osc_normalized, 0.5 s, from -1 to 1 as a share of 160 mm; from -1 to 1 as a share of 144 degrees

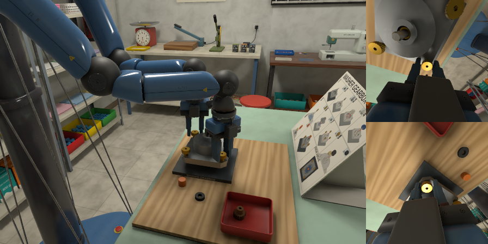R 597 -89 931, 0 0 -100, -79 -61 0, 32. L 503 44 932, 0 0 -100, -100 -3 0, 32. Base. Camera 577 -752 1367, -13 89 -44, 99 13 -3

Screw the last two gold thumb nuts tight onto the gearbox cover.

[0.005, 0.001, 0.001, 0.001, 0.000, 0.426, 0.32, -0.004, 0.000, 0.001, 0.000, 0.000, 0.425, 0.32, 0.000, 0.000, 0.000]
